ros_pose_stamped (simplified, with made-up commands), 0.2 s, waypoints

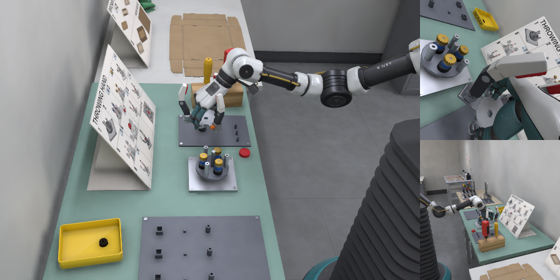R 596 -438 107, 6 -14 -99, 92 40 0, 66, tips 14 5 124, 24 93 125, 7 80 125, -10 43 56, -22 42 50. Base. Camera 917 653 1013, -22 -72 -66, -97 25 6
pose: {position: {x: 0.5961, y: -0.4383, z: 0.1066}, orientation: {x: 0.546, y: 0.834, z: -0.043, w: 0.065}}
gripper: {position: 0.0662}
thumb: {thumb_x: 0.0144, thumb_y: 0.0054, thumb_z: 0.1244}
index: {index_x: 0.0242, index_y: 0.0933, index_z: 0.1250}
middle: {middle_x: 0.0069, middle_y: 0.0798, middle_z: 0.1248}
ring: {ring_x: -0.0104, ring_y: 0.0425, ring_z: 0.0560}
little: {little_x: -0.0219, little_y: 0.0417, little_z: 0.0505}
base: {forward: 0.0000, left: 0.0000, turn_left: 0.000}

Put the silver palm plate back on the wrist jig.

pose: {position: {x: 0.6002, y: -0.3989, z: 0.1246}, orientation: {x: 0.546, y: 0.835, z: -0.041, w: 0.061}}
gripper: {position: 0.0511}
thumb: {thumb_x: 0.0172, thumb_y: 0.0408, thumb_z: 0.1195}
index: {index_x: 0.0227, index_y: 0.0715, index_z: 0.1240}
middle: {middle_x: 0.0060, middle_y: 0.0656, middle_z: 0.1213}
ring: {ring_x: -0.0106, ring_y: 0.0427, ring_z: 0.0559}
little: {little_x: -0.0212, little_y: 0.0409, little_z: 0.0509}
base: {forward: 0.0000, left: 0.0000, turn_left: -0.001}
